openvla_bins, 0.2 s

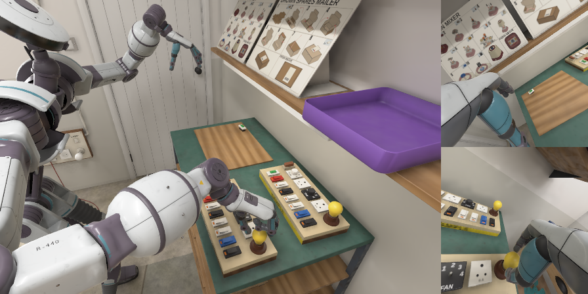R 117 252 708, 14 84 53, 96 1 -26, 29, tips 22 25 152, 22 91 155, 8 56 87. L -178 -414 1198, 2 83 55, -96 18 -23, 119, tips 22 14 152, 30 -130 154, 6 -130 154. Base. Camera 727, -2 -83 -55

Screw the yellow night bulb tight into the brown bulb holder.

128 128 128 128 128 128 59 127 128 129 128 128 128 128 128 130 128 128 128 128 128 128 255 128 128 128 128 128 128 128 128 128 128 128 128
